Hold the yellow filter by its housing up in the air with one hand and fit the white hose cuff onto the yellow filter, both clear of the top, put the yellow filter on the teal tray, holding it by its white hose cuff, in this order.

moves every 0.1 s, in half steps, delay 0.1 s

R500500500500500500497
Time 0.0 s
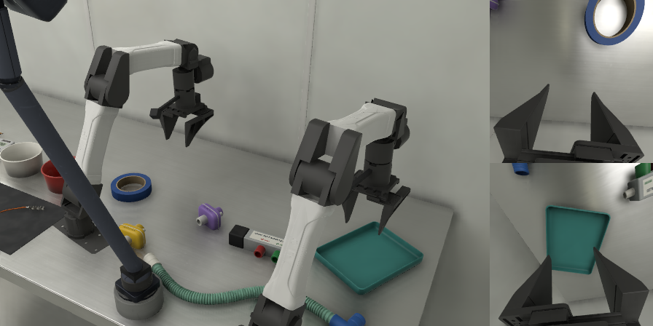C531 R568677472500600501424499565075 L454677567501600500423501563075

R486502502502496498500 L500498486
R466504507502488498495 L501494464500498500500
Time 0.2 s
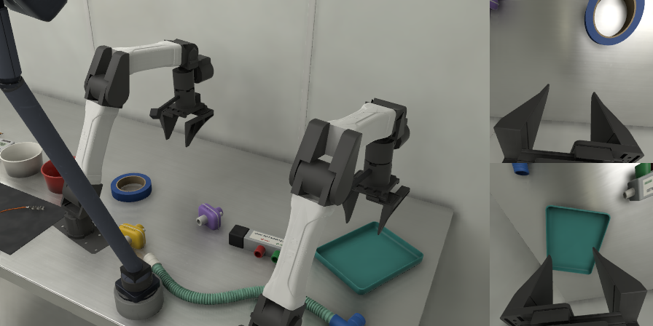C531 R567677472499600501423499564072 L454677567501600500423501564075

R434508515506478494500 L503488430500494500500
R406514525510468490495 L508482396500492498500
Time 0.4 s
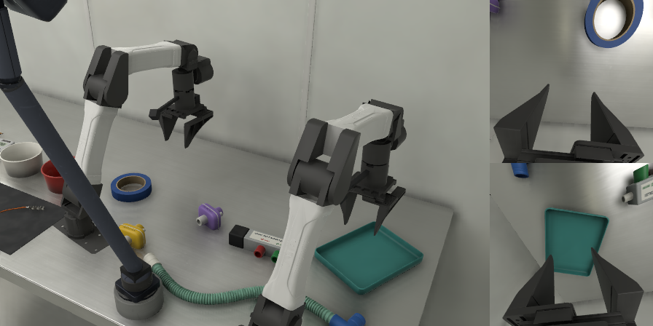C531 R563677472499600501421499561067 L454676563501600499423501564075

R384518532514460488500 L506482372500488498500
R377520538518458488495 L502486362500484498500
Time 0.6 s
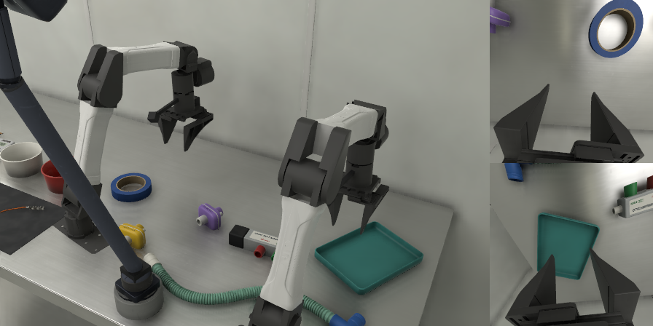C531 R553678473500600503415499552062 L454675553501600499423501564075

R375522542520458488500 L496492358498482498500
R373522544522458488496 L492498356498480498500
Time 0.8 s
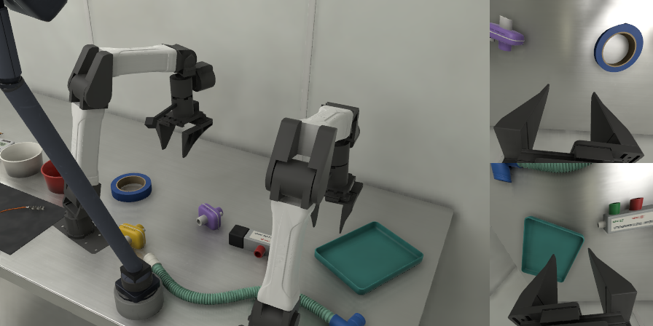C531 R545680475501600505410499544057 L454674545501600499423502564075

R379520544522462490500 L484504356498480498500
R389516542520466490500 L476510356498478498500
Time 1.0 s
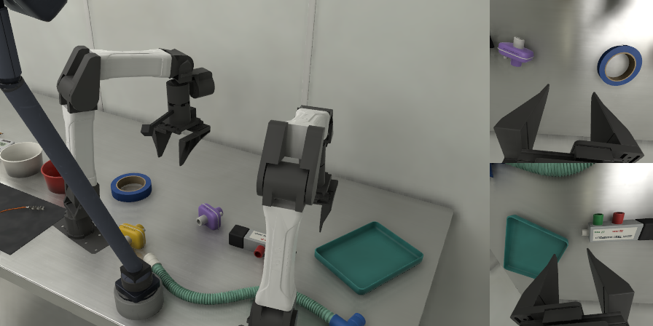C531 R535681477502600509405499532053 L453674534501600498422502562075

R409512537518474492500 L468516360498478498500
R430508531516482494500 L460524365496476498500
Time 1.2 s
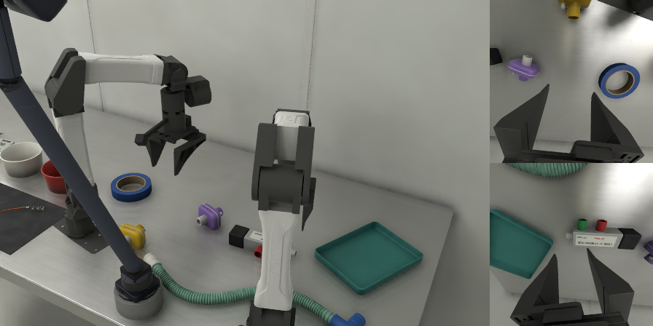C531 R525683479502599513402499522053 L451674523501600498421502561075

R456504523512490496500 L454532369496476498500
R478502516 L450542373496474498500
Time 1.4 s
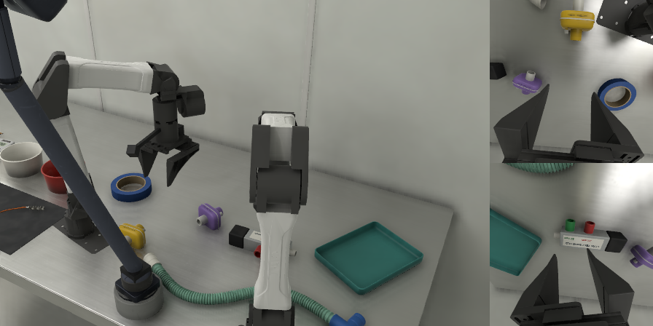C531 R519683480502599516401499516053 L447676513501600497419502559075

L450546383496476498500
L452546397496474498500
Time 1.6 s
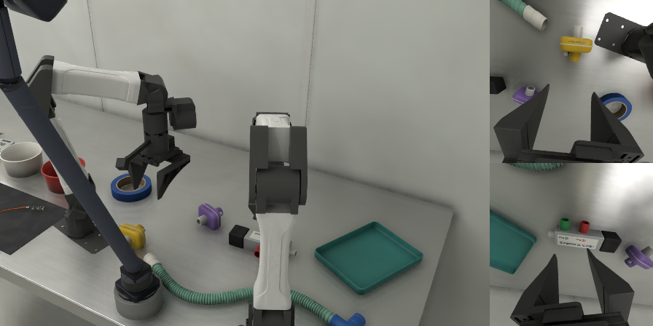C531 R517684481502598518401499514053 L442679503500600497418502557075

L463540417
L473532434498478498500
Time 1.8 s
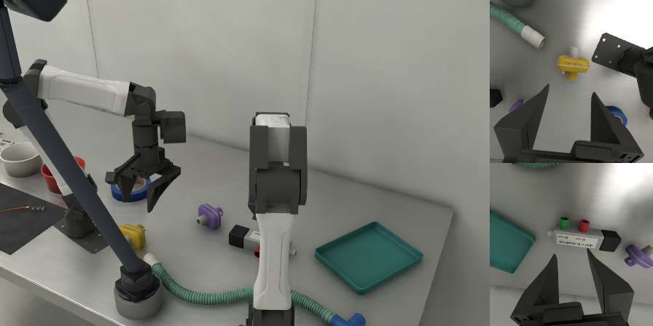C531 R517684482502598519401499514053 L438683495500600496416502555075

R502500502502502498500 L487522456
L498512474
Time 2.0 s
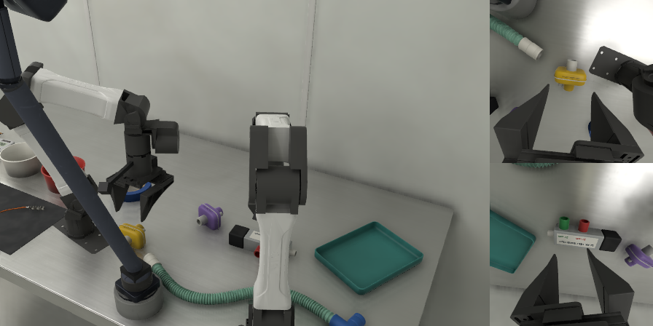C531 R517684482502598519401499514053 L434686490500600496414502552075

L504506486
hold
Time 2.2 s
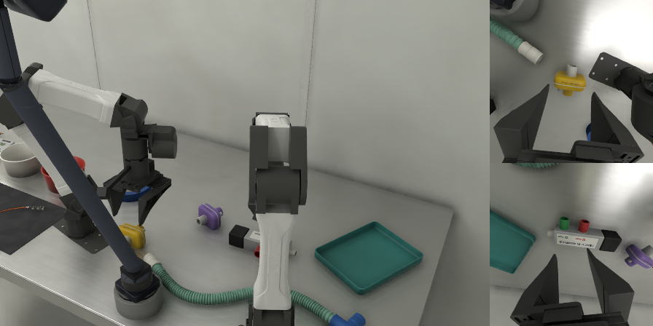C531 R517684482502598519401499514053 L434686488500600496413502550075

L506502496498494498500
L506512498496496500500
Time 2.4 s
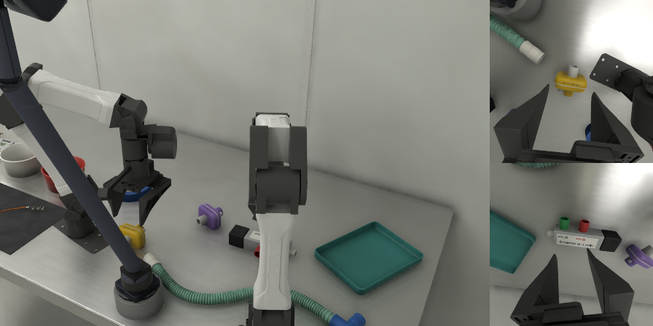C531 R517684482502598519401499514053 L434686488501600496412502548075

L508528500492498504500
L508544500490500506500
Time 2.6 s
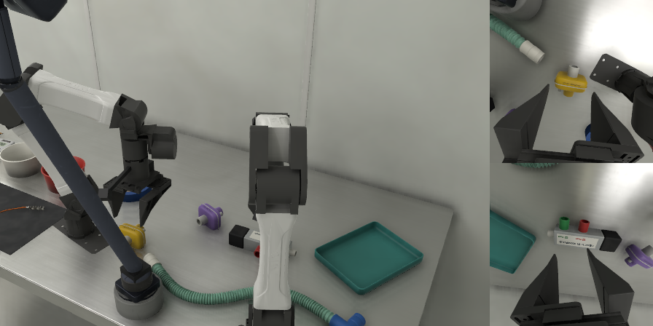C531 R517684482502598519401499514053 L434688488499600496412502547075

L508552498
L510556496
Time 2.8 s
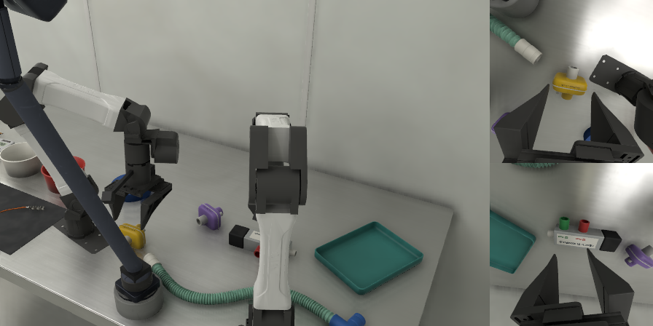C531 R517684482502598519401499514053 L434690489496600494411500546075

L512554494
L514552496
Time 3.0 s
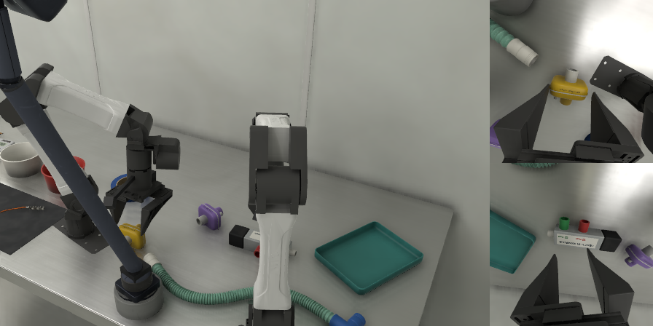C531 R517684482502598519401499514053 L434695489495600493411499546075

L514546496
L514536498
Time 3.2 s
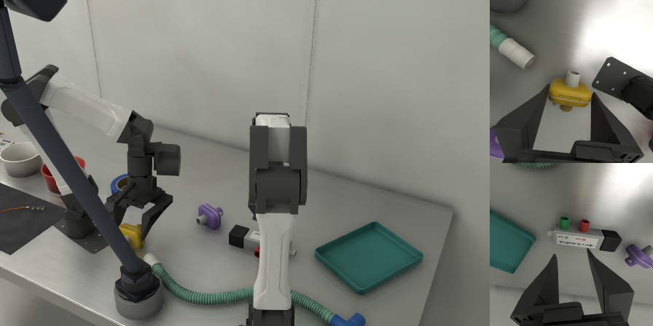C531 R517684482502598519401499514053 L434699489495600493412499547075

hold
hold
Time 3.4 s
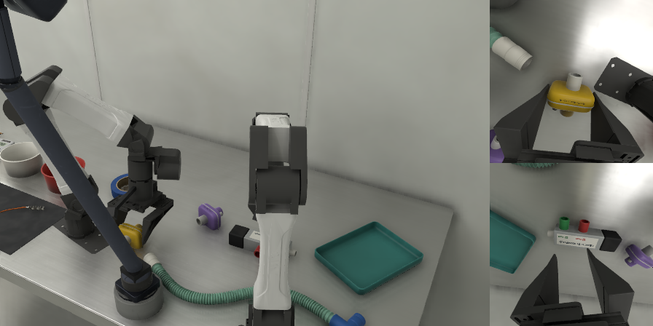C531 R517684482502598519401499514053 L434701489496600493412500547075

L508504496498502496460
L506502496498502498460
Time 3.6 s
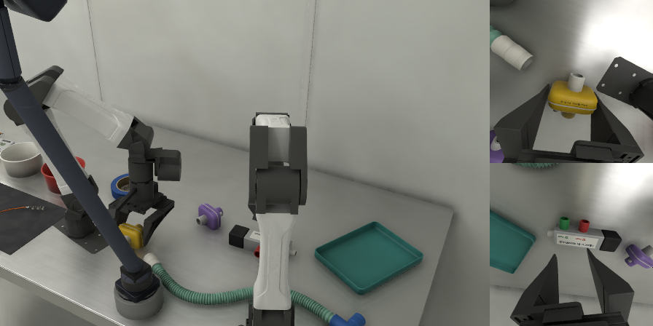C531 R517684482502598519401499514053 L435702489497600493412501547074

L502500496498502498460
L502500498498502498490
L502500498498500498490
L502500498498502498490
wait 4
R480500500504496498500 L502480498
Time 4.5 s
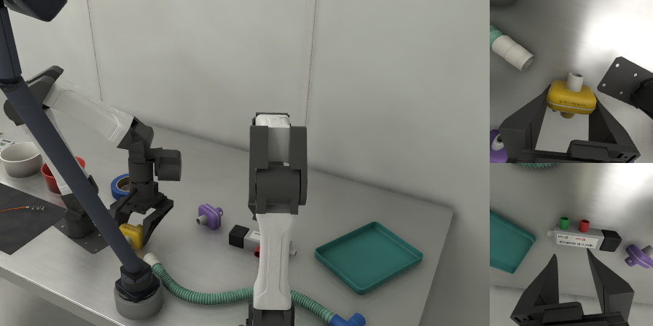C531 R517684482502598519401499514053 L435702489498600493412501547068

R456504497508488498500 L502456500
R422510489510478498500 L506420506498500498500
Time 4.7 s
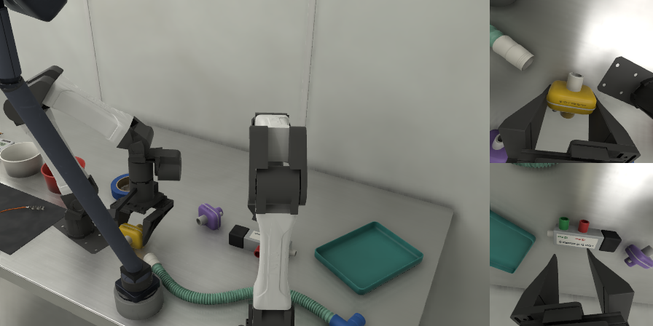C531 R515684481502598519401499511053 L436700489499600493412503547068

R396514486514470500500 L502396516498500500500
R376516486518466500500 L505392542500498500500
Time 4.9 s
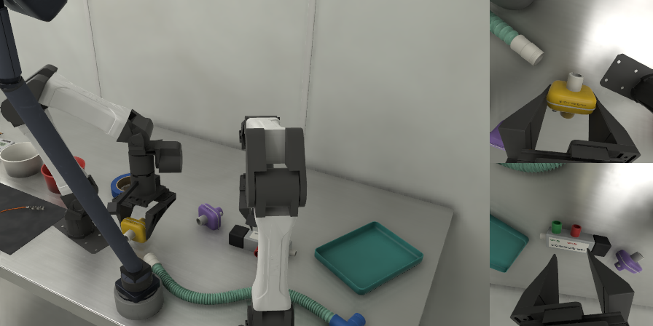C531 R508685479500598521400499503053 L439693490503600493412506546069

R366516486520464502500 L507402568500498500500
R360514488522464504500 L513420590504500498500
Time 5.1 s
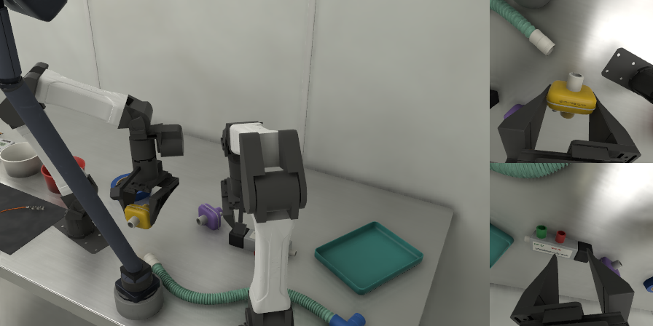C531 R500686477498597523400499494053 L441687493505600493411508544069

R360512490522466504500 L520434602506502494500
R360512492522466506500 L524446602508506492500
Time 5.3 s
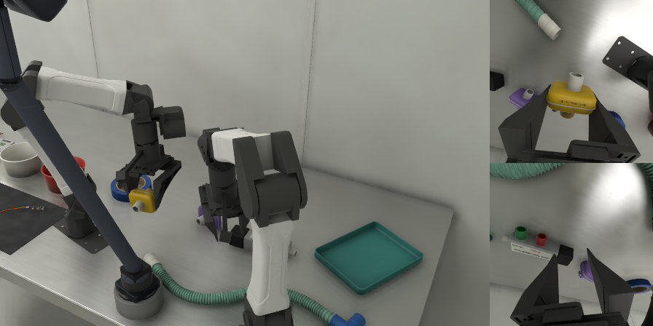C531 R487688474493596527402498480053 L444680502508600495409509540068

R358512492522466508500 L523456594508508492500
R362512494520466510500 L519468576508508494500
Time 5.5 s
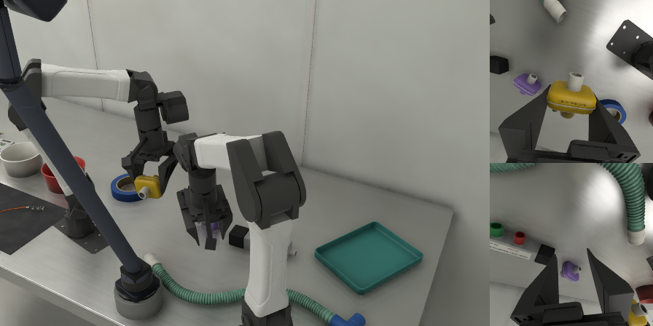C531 R479688473490595529404498472053 L446676508510599497409511539068

R366512494518466512500 L513476556508508496500
R376512494516468512500 L507484534
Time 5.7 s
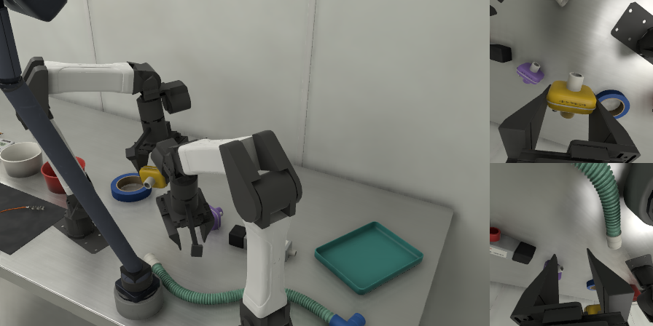C531 R466690470484594531408497460053 L448674515513599499409512540068

R388512496516472512500 L500492518
R406508499514478510500
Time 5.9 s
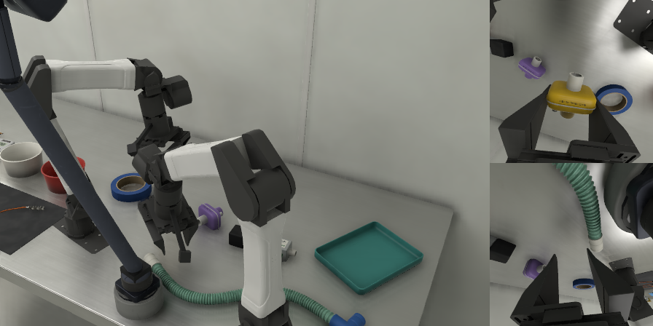C531 R459691469480593532411496454053 L448673517514599500410512541068

R426506501510484510500
R452500507508490508500
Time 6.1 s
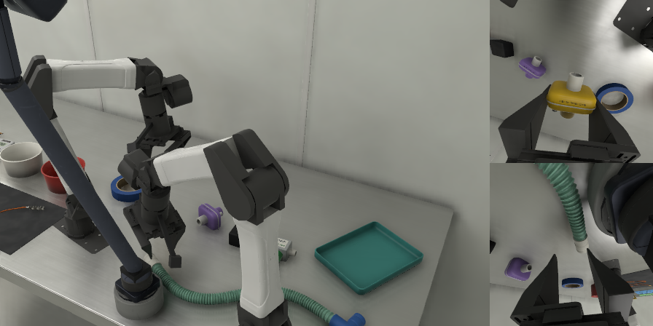C531 R451692468475591533415496447053 L448673517513599500410512542068

R472498508
hold
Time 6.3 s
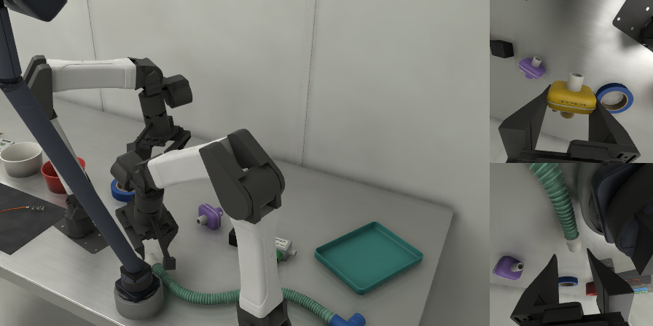C531 R449692468473590533416495446053 L448673517513599500410512542068

hold
R492514502502500502497
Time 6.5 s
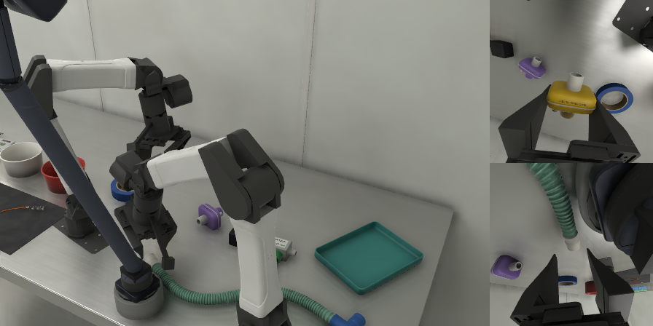C531 R448692468472590534416495445053 L448673517513599500410512542068

R490530498502498502492
R492546496
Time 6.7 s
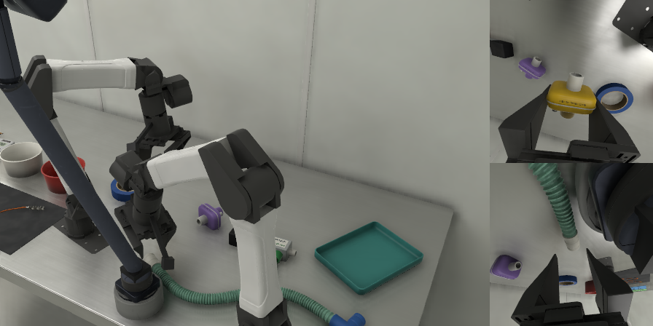C531 R448693468472590534417495445045 L448673517513599500410512542068

R492550498502500502497
R492544504504500502500
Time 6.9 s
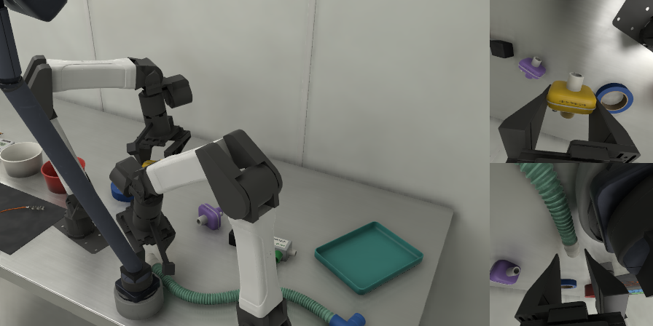C531 R448697466473591533417495445042 L448673517513599500410512542068

R492538508
R492524510
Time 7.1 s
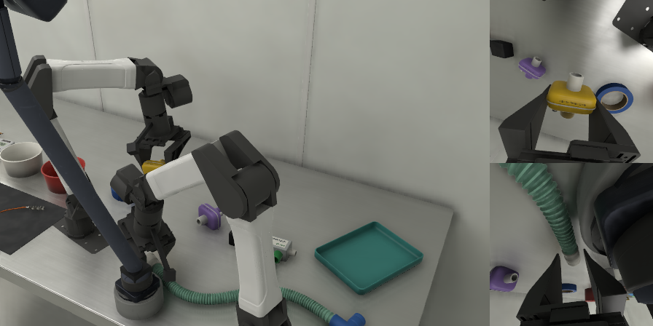C531 R448700466473591532417495444042 L448673517513599500410512542068

R492514510
hold
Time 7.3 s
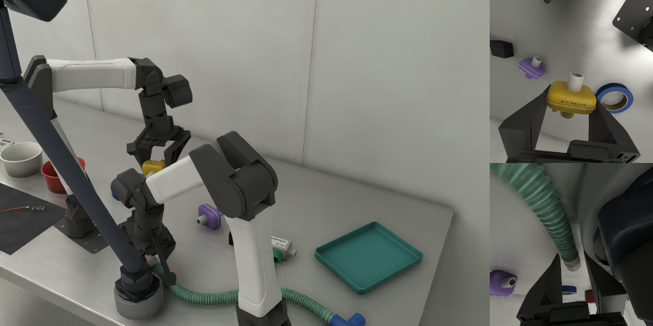C531 R448702466473590533417495444042 L448673517513599500410512542068

hold
hold
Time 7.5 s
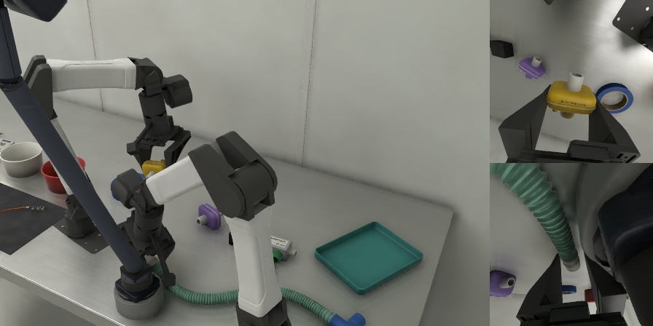C531 R448702467472590534417495444042 L448673517513599500410512542068

R498502504502500500460
R500502504502500500460
